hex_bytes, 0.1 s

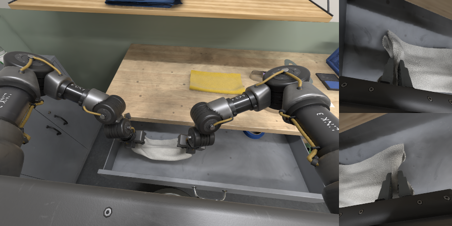R 77 635 256, -15 97 21, 98 18 -10, 13. L -144 634 278, 19 97 17, 98 -17 -10, 11. Base. Head 6 54. Camera 713, 0 81 58, 100 0 0

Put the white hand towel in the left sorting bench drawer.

7F281483E802869808F187EA7F982F807883809F30800800800800800
